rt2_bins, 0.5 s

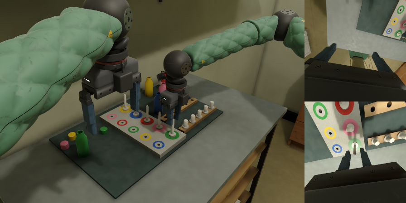R 668 -78 98, 0 0 -100, -1 -100 0, 30. L 596 239 302, 0 0 -100, 0 -100 0, 110. Base. Camera 236 523 610, 57 -64 -51, -74 -67 1

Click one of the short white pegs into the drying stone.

0 125 73 142 128 128 128 179 127 127 128 128 128 128 0 128 128 128
